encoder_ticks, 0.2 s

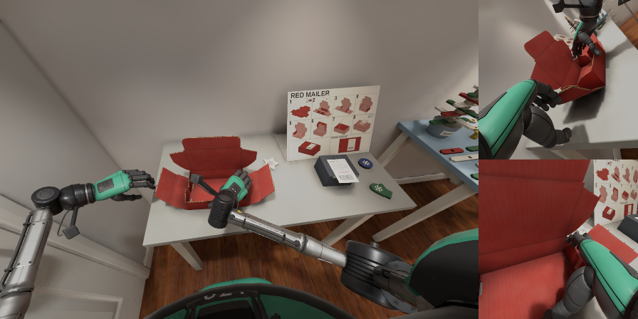R joints 20 17 -61 102 -26 -86 117, 443 -12 57, 40 26 -88, 67 -73 9, 96, tips 15 -37 106, 21 130 107, 4 130 108, -12 131 105, -31 125 83. L joints 3 26 11 87 91 -76 -90, 452 266 86, 32 -40 -86, -29 82 -49, 47, tips 15 -16 124, 21 -78 126, 4 -79 125, -12 -79 121, -27 -81 109. Torso joints 333. Base. Head -8 46. Camera 97 -11 607, 66 -10 -75, -14 -99 1
2273,2238,1356,3210,1756,1069,3377,96,15,-37,106,21,130,107,4,130,108,-12,131,105,-31,125,83,2084,2348,2177,3033,3085,1182,1022,47,15,-16,124,21,-78,126,4,-79,125,-12,-79,121,-27,-81,109,333,0,0,2048,1957,2571

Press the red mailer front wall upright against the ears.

2269,2241,1369,3204,1788,1087,3379,96,15,-36,106,21,130,106,-2,119,114,-12,131,105,-30,125,83,2119,2331,2160,2965,3113,1154,950,44,15,-17,124,21,-77,126,4,-78,125,-12,-78,121,-27,-81,110,332,0,0,2048,1957,2571
